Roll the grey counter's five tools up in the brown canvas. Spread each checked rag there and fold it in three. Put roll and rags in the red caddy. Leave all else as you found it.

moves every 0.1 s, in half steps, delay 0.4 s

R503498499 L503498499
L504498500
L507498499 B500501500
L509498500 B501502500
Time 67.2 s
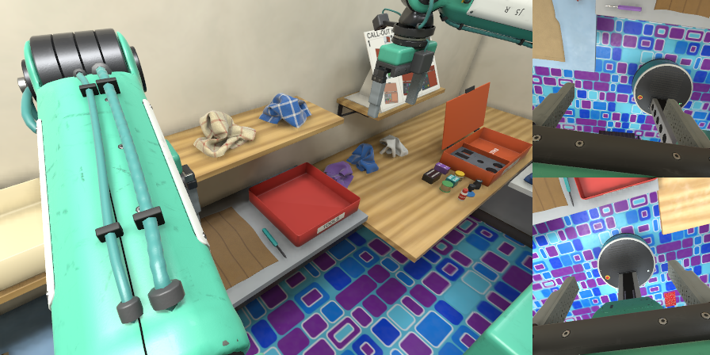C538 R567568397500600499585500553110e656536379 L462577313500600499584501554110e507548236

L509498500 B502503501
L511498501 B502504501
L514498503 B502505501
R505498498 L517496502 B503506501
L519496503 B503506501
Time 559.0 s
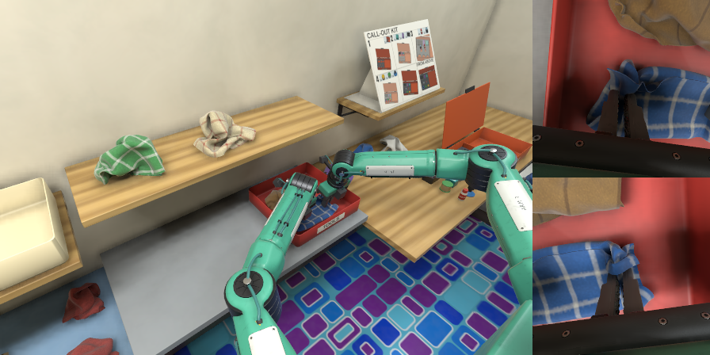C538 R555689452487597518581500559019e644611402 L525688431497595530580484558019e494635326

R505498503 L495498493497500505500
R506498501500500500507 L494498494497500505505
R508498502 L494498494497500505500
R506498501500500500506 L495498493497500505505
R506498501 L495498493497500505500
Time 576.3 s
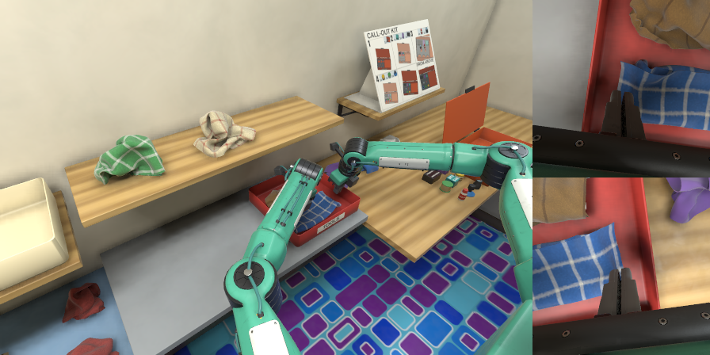C538 R565676456492596528580490559002e651607400 L520675425485597521581500559003e493628327

R503476486 L503478486
R500488491 L502488492
L500494496
hold
L500498496500502500500
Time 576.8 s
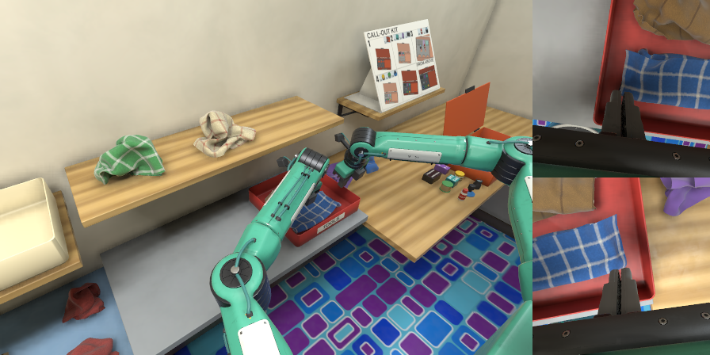C538 R566664450492596528580490559002e656602397 L522663419485597521581500559003e488622325

hold
hold
R500496496500502500513 L497496494502502501507
R500492491501504503500 L494496490502504501500
R495486484501506507500 L488494480503510504500
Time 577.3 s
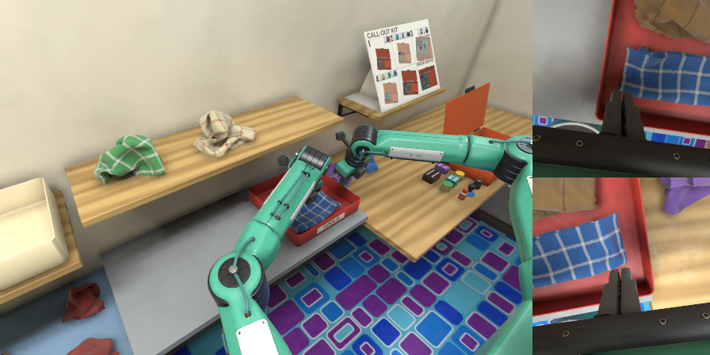C538 R566663450492596528580490559002e656602397 L522662419485597521581500559003e488621325

R492482476500512509500 L485490469506516506500
R490474468501516512500 L479486459510522507500
R488468462501520516500 L474486455510526507500
R489468460500522518500 L472484451510526507500
R489470460500522518500 L473484449511528508500e434494458
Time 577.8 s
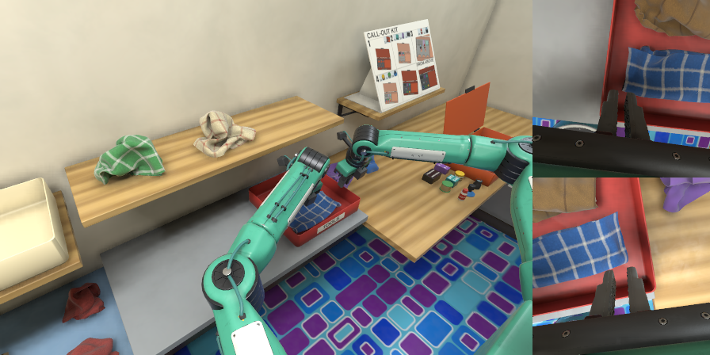C538 R566662448490595528583493555015e658602396 L521662416484596524584501554009e481622322

R487468461500522518500 L473484449511528510500
R487466461500524518510 L473484449509528509511
R484466462500522518500 L476486451511528506500
R478462464499522520500 L477486454513528505500
R472460467500522521500 L477486454514526503500
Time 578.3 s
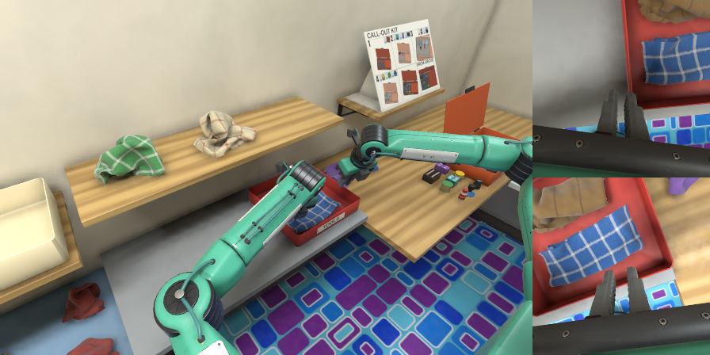C538 R563655439482593531592504539015e662601395 L514658405484592536594503534009e465621313

R466458471501522519500 L479486455514524499500
R463456471501520519500 L480486456516524495500
R460454472501520519500 L480486456519526494500
R460454472501522519500 L481484454519526494500e451520426
R458454473501522519500e472474501 L482484452519526494500e456518425
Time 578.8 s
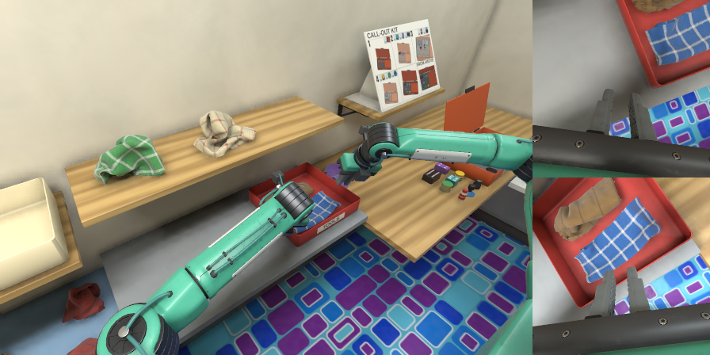C538 R558645429473589536596522518015e664599393 L508655392490586550599507508020e449622298

R459452474502522522500 L483484455519526494500
R459452471502522522500 L483484455518524496500
R460454472500520521500 L481486454518524496500
R458454476500520521507 L481484454519526494500
R457454479500520521500 L483484455517526493500
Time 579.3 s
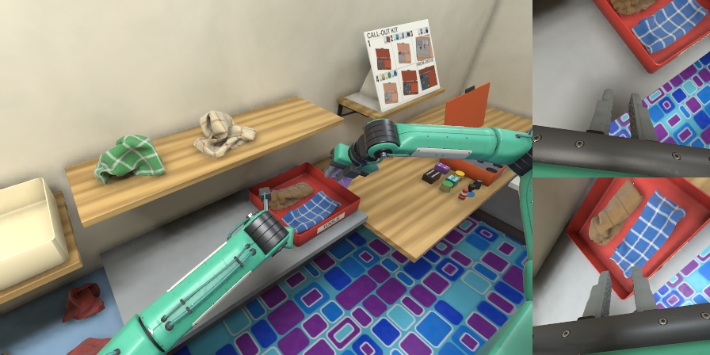C538 R547633422465583543592539498025e658594394 L503651380508576565599503484020e435627278

R455454483500520521500 L485486456517524493504
R452454488499520522500e455474499 L488484458519522490500
R447456493498518521500e454474498 L490484459520522488500
R448458495498518521500 L493482462518520487500
R447456497499518524500 L497482467519520485500e497516442
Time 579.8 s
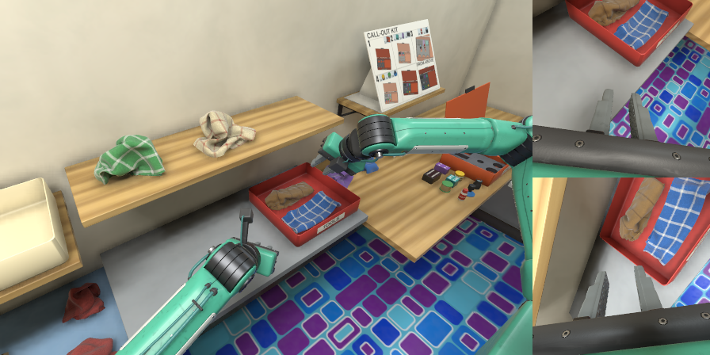C538 R535621416459576551580556481032e650587394 L498647367528563572592504461020e427633256

R446456499499516524500 L500482470518518483500
R447456497497516523500 L500482470519516481500
R449458498497516523500 L501482469519518481500
R452460497498516521500 L499482468518518483500
R461466497500514518500 L498484474517514484500
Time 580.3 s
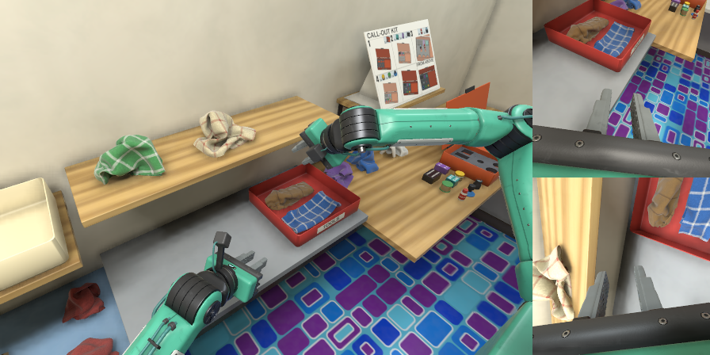C538 R520609414454567558562571466032e637580394 L495643357549545574583502444024e425639237

R470472498499510515500 L500486479514512487500
R483482498499506511500 L503490486508508493500
R496492500500504504500 L506494494504504497500
R500496500 L505498498503502499500
hold
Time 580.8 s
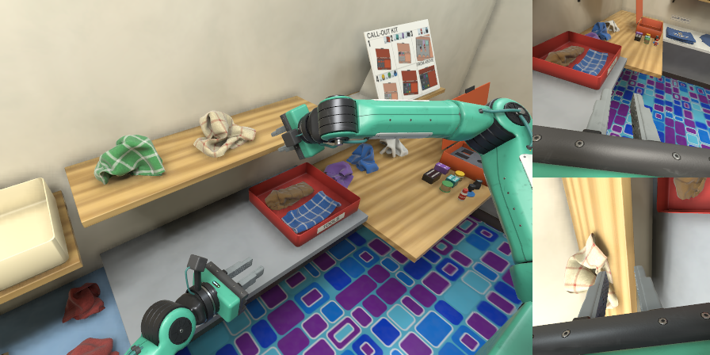C538 R506598414451560564541580456032e625577392 L495639349566523571573500432024e427649225

R503498499
hold
hold
hold
R504498500 L503498499
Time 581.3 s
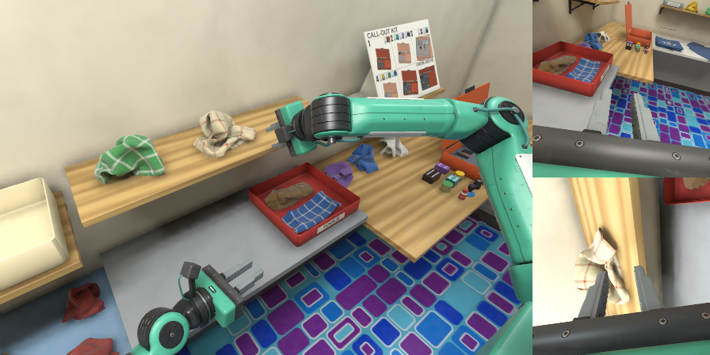C538 R503596414451558565535582454032e622576392 L495638347570517569570500429024e428653224

R506498501 L504498500
L506498501
hold
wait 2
R502500501502498501500
R500500504503496504500
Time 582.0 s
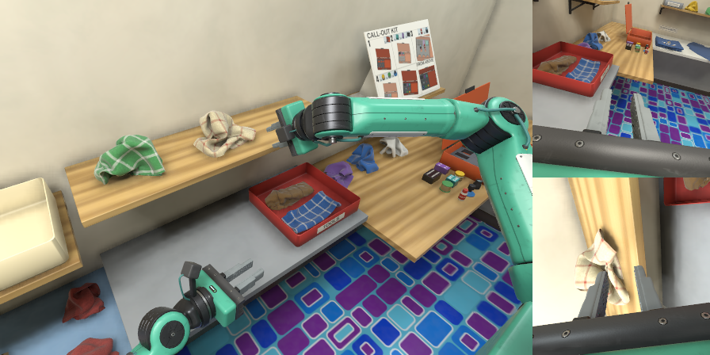C538 R504596414451558565535582454032e622576392 L495637347570517569570500429024e428653224

R497502510504492505500
R493504517506488506500
R491504525507482508500
R490506528510478512500
R489506530511478513500e524532515
R489508530510476512500
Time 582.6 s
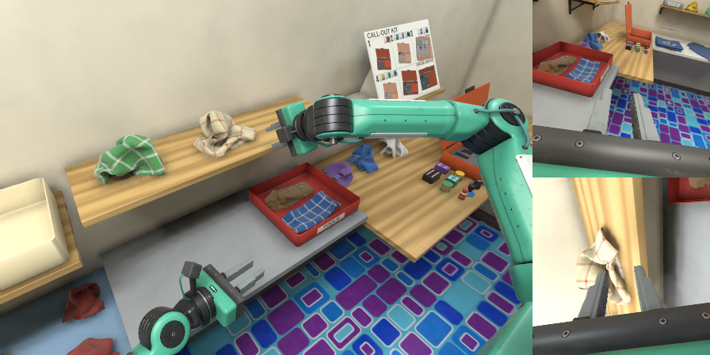C538 R503596416447555564535583457032e623577393 L495637347570517569570500429024e428652224

R488506527510478512500
R489508526509482509500
R489506521505486507500
R487506516504492505500
R485506510503496504500 L501498498
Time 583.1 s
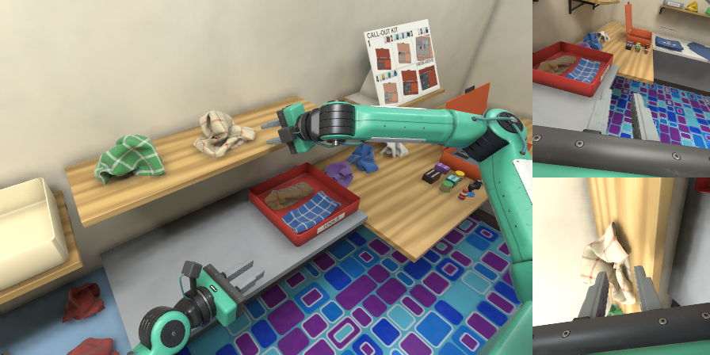C538 R499598424430544556534590471032e630586397 L495637347570517569570500429024e428652224

R487506507
R490504506
R491502504
hold
R500500500
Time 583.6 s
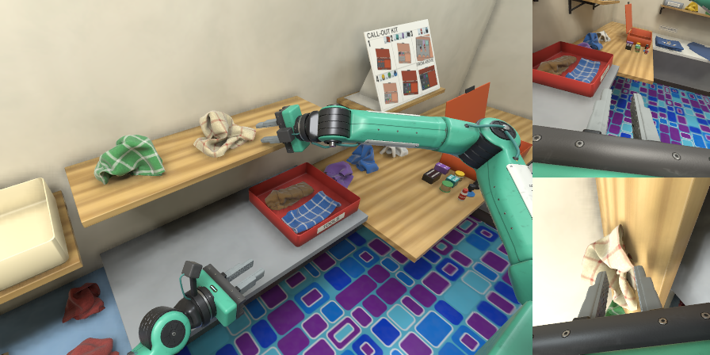C538 R495601430422537550531593480032e630592399 L495637347570517569570500429024e428652224

hold
hold
hold
hold
R503500499
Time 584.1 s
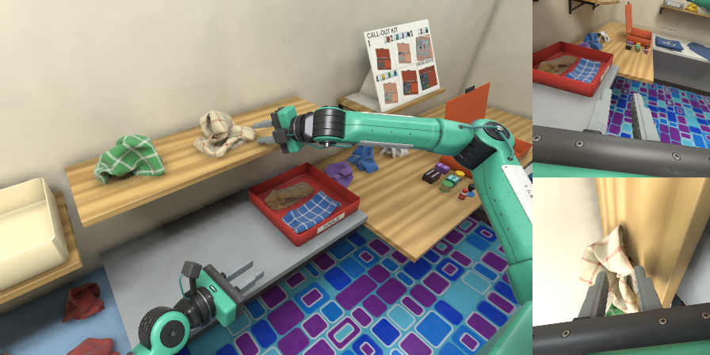C538 R493602431422537550531593480032e628592399 L495637347570517569570500429024e428652224

R502502501
R502502501
R502502501
R502502501
R502502501
R502502501
R502502501
R500502500
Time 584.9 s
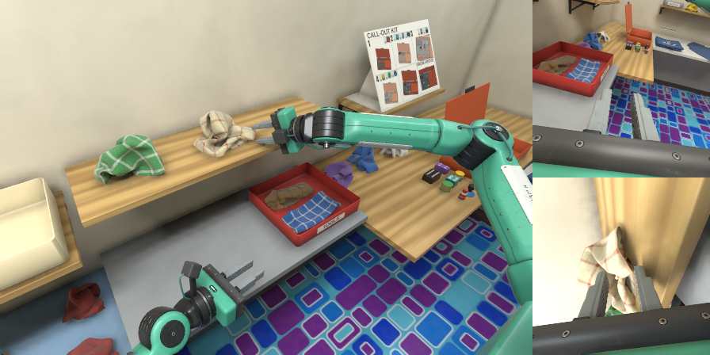C538 R493603431422537550531593480032e628593400 L495638347570517569570500429024e428652224

R503498499
hold
hold
hold
hold
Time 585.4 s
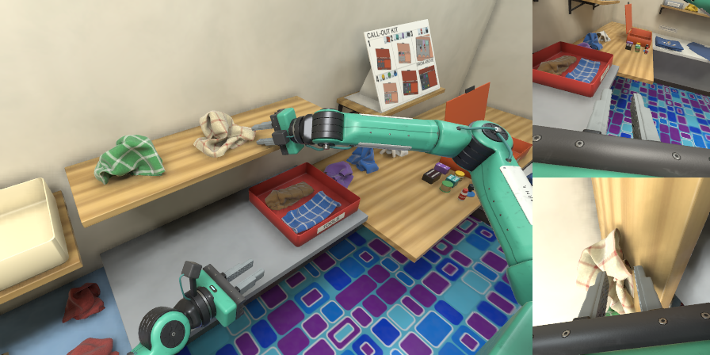C538 R493604432422537550531593480032e628593400 L495638347570517569570500429024e428652224

hold
R496498500501500498500
R489498503
R486498506
R488498505
R492498503
R494496503
R495492502
R498490499500500500496
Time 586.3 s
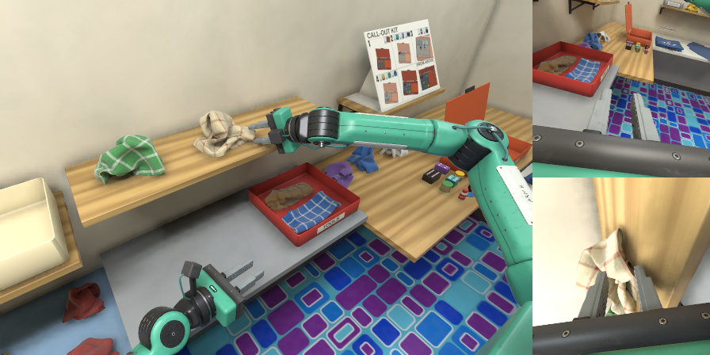C538 R490604433422538550532593480032e625593400 L495638347570517569570500429024e428652224

R501488498
R501490498500500500491
R500494500
R497496501500500500494
R498498499
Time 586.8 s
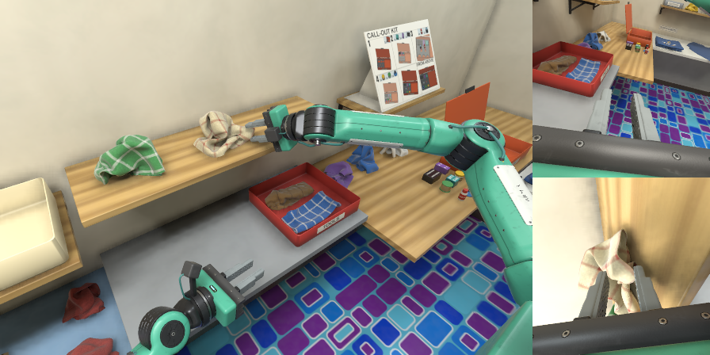C538 R488603434422538550532593480028e623593400 L495638347570517569570500429024e428652224

R501500498
hold
R503500499
hold
hold
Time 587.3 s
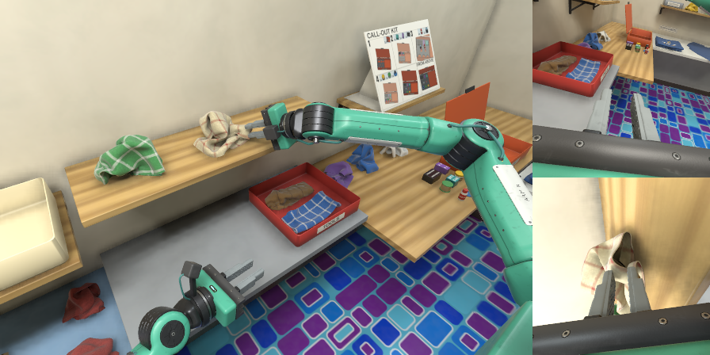C538 R487602434422538550532593480016e622592399 L495638347570517569570500429024e428652224

hold
R509498496500498500506
R514498494499498502512
R518498496
R518500496502500501504
R517502498
R515502501
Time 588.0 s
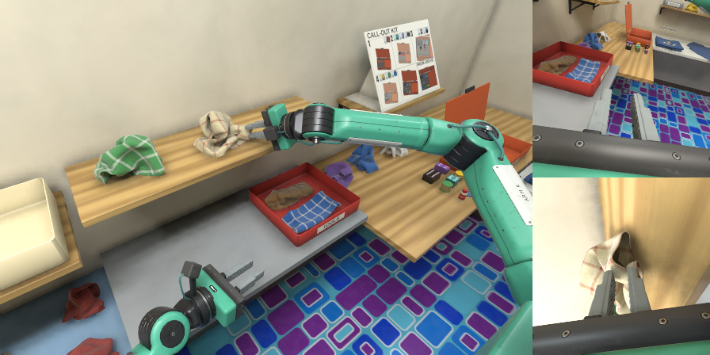C538 R488602434422538550532593480028e624593400 L495638347570517569570500429024e428652224

R512504504
R509504505
R505502503
hold
R503498499
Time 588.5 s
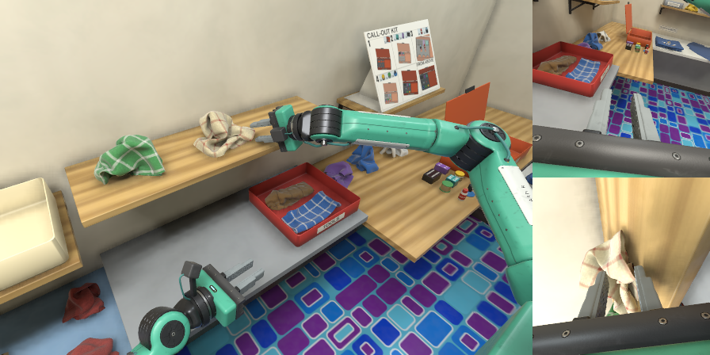C538 R492603434422537550531593480032e628594400 L495637347570517569570500429024e428652224

hold
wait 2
R496498503498502499500
R490498506
R487498507
R487500507
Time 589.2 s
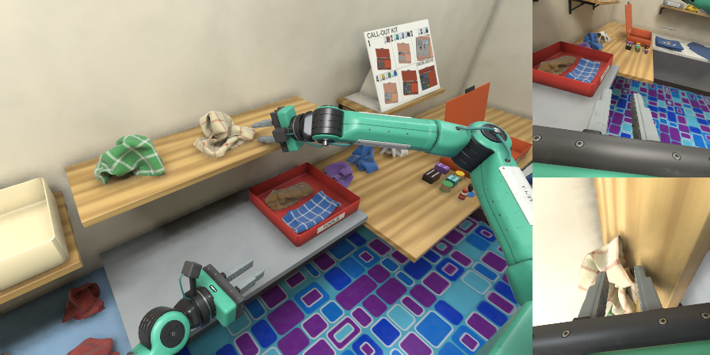C538 R493603435422537550532593480032e628594400 L495637347570517569570500429024e428652224

R490498506
R493496505
R494492503
R496490503
R498486499
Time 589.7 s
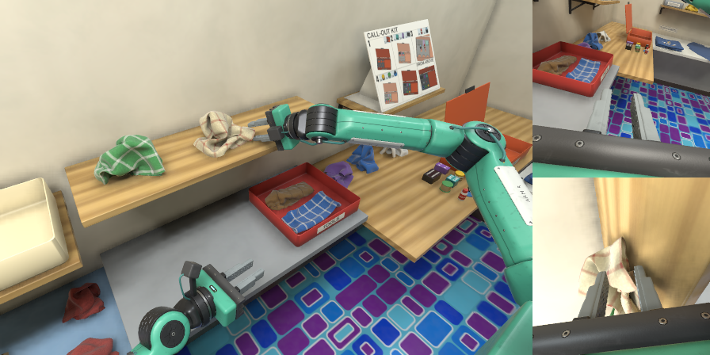C538 R489604437422538550532593479032e625594400 L495638347570517569570500429024e428652224

R499484497500500500496
R500486496e496488495
R501490494500500500495
R502492492
R500496491499500502496
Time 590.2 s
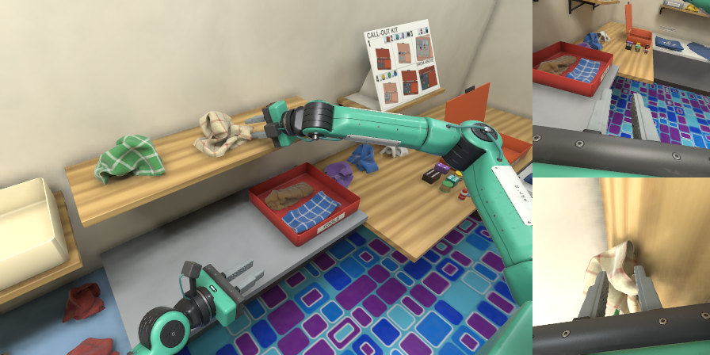C538 R488601438422538550532593479032e622593400 L495637347570517569570500429024e428652224

R498498490
R498500490500500500496
R498500490
R500502491
hold
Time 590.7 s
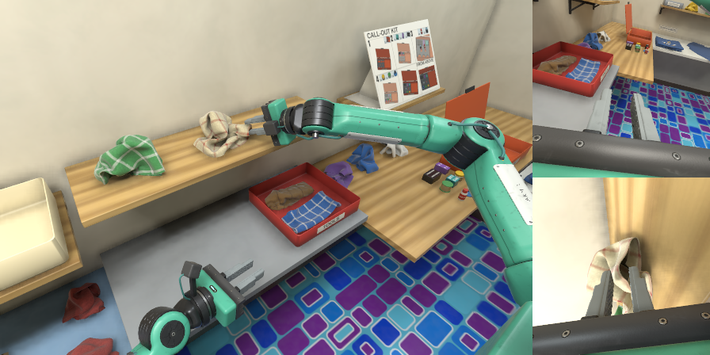C538 R487600436422538550531593479020e622591399 L495637347570517569570500429024e428652224

hold
hold
R505496503502500501504
R506496506
R507500508
R506504510
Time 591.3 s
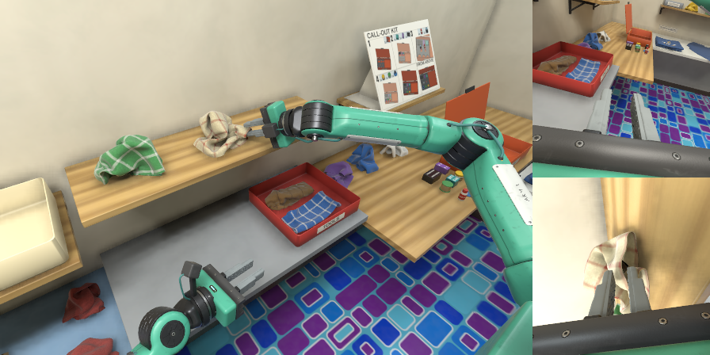C538 R487601435422538550532593479016e621591399 L495638347570517569570500429024e428652224

R504504509
R502502505
R501500503502500501497
hold
R504498497500500500500
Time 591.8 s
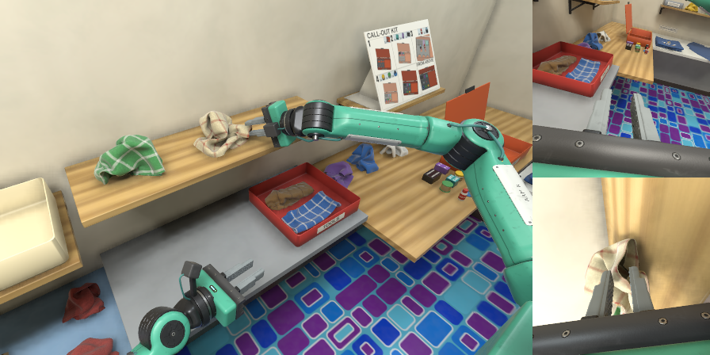C538 R487601437422537550531593480020e622592399 L495638347570517569570500429024e428652224

R504498497500500500497
hold
R501500498
hold
hold
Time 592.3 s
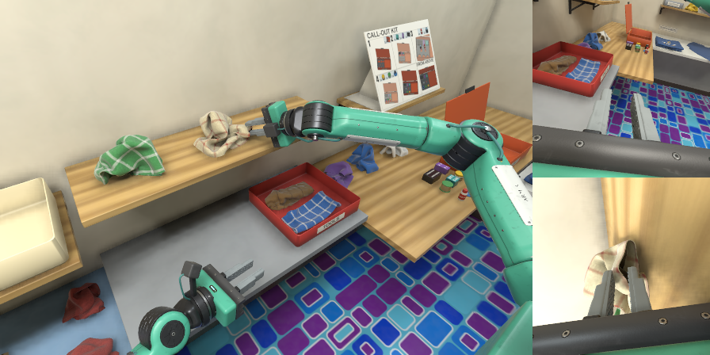C538 R487602438422537550531593480014e622593400 L495637347570517569570500429024e428652224

R503498499
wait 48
R504498497500500500512
R507496495
R513492493
R516488491497500501519
R517486489493502501500
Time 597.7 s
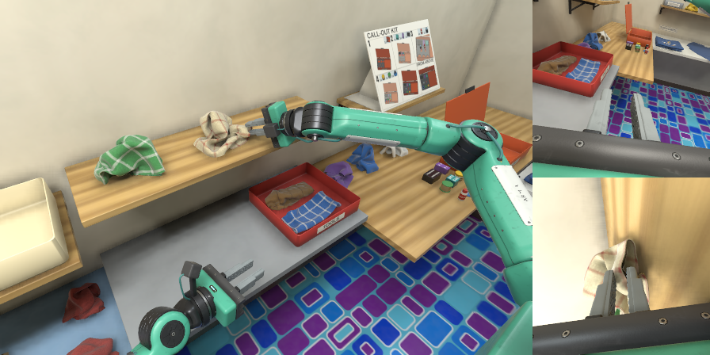C538 R487602438422537550531593480014e622593400 L495637347570517569570500429024e428652224

R516488486487504502500
R513490489479508505500
R511492492475510505500
R508494493472510506500
R508494493471510507500
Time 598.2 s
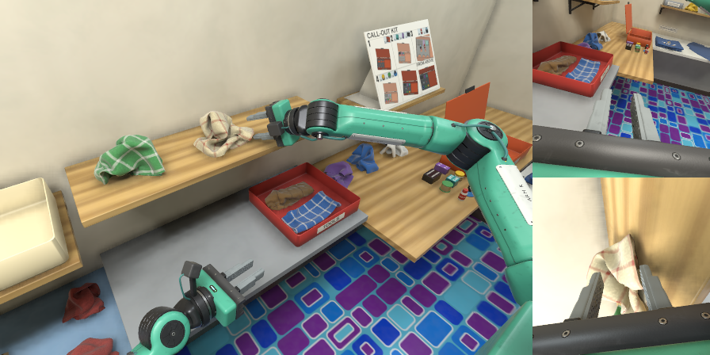C538 R490600436422538550531592478045e625592399 L495637347570517569570500429024e428652224

R507496495472510506500
R507494495470510505500
R508494493469510506500
R509494491469510506500
R506494492471512507500
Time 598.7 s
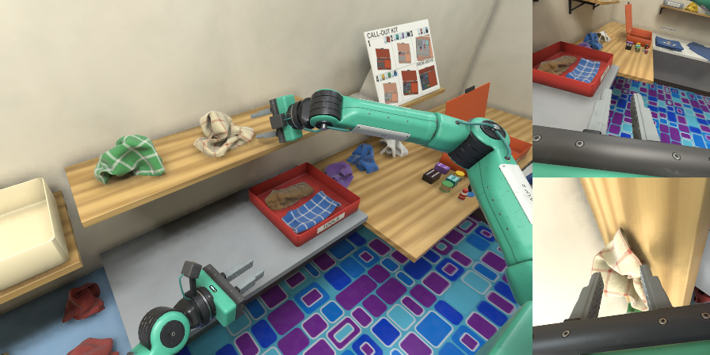C538 R492598434424546547523586454045e625591399 L495638347570517569570500429024e428652224

R506494492472512506513e492494498
R506496494470510505500e489496499
R505496496473512504500e487498500
R501500498474514502500
R498498499472516501500
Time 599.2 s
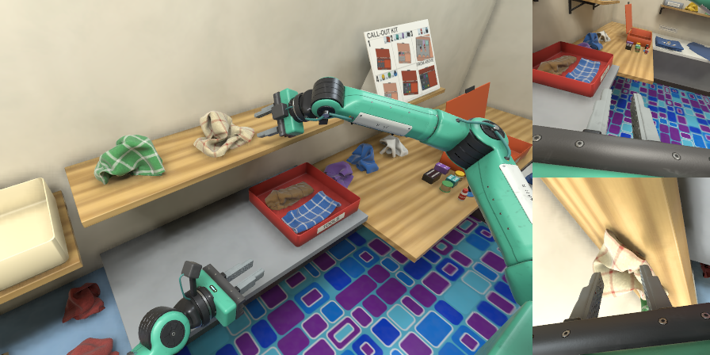C538 R494597433426554540512570429045e624591399 L495637347570517569570500429024e428652224

R498500499472518501500
R496500500473518499500
R497502501473516499500
R497502501475516500500
R497502501473516499500
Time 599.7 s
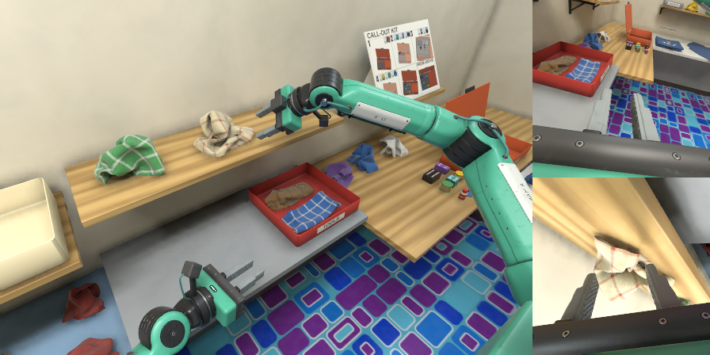C538 R494597432430563533499546411058e620589398 L495638347570517569570500429024e428652224

R497500501473518499500
R496502500473518499500
R496500498475516500500
R498500499479514500500
R500500500483510498500
